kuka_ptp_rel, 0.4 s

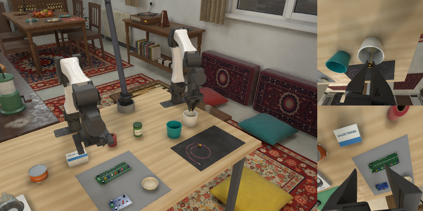R joints 0 26 74 81 89 2, 398 -293 117, -2 2 -100, 3 100 2, 75. L joints 15 -11 122 53 89 0, 295 235 86, 26 -8 -96, 27 96 -1, 13. Camera 1204 -445 731, -77 42 -49, 48 88 0

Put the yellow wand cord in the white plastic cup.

L: PTP_REL {A1 0.00, A2 0.12, A3 2.17, A4 -2.28, A5 0.00, A6 0.00}
L: GRIP(9.3)
